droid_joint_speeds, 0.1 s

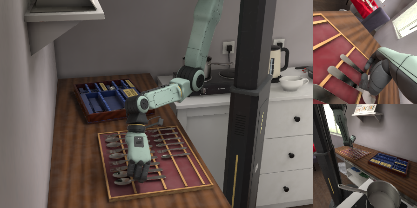R joints -80 16 79 22 -67 -58, 112 577 27, 17 6 -98, -65 76 -6, 6, tips 22 38 129, 24 74 130, 8 53 90, -14 48 80. Torso joints 820. Base. Camera -508 1581 813, 44 -81 -39, -88 -48 0

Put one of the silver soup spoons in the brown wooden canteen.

[0.00, 0.00, -0.14, 0.02, 0.13, -0.06, 0.96, 0.000, -0.009, 0.010, 0.000, 0.009, 0.010, 0.000, -0.010, 0.010, 0.010, 0.000, 0.010, 0.000, 0.000, 0.000, 0.00]
